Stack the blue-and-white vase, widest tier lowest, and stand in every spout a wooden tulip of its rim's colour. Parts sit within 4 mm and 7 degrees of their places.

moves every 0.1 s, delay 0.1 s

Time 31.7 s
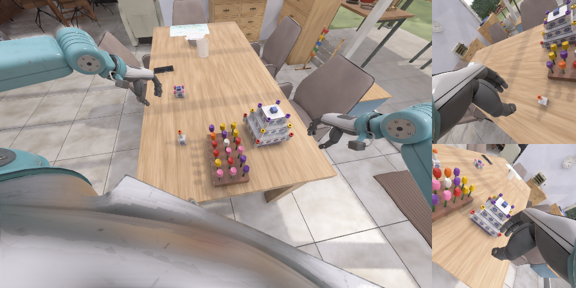C557 R585605325500600500477500597041t515518624i521575625m504575625e613579237 L439590360500600500454500411041t515481624i521425626m504425625e373536290 E522557

B456549500
B457549500
B458548499
B459545499
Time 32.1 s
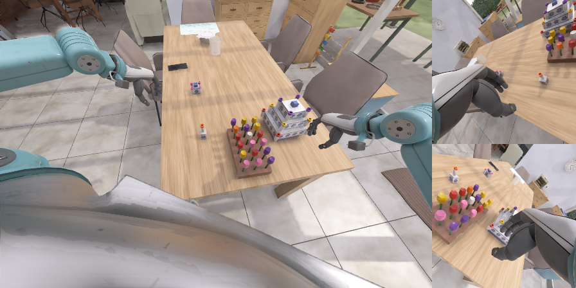C557 R585605325500600500477500597041t515518624i521575625m504575625e613579237 L439590360500600500454500411041t515481624i521425626m504425625e373536291 E522557

B462542499
B466538499
B471533499
B477527500
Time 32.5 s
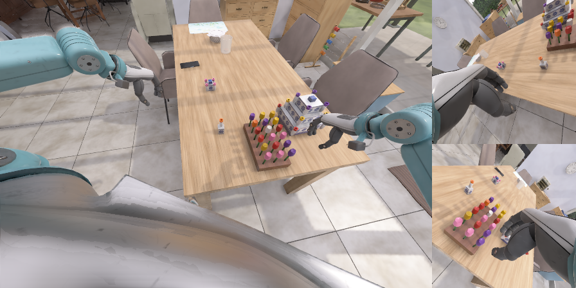C557 R585605325500600500477500597041t515518624i521575625m504575625e614579237 L439590360500600500454500411041t515481624i521425626m504425625e374536291 E522557

B482520500
B488513500
B494506500
B499505500
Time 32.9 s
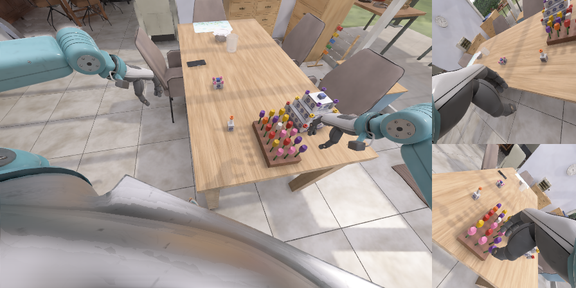C557 R585604325500600500477500597041t515518624i521575625m504575625e614579237 L439590360500600500454500411041t515481624i521425626m504425625e374536291 E522557

B500512500
B499524500
B498536500
B498546500
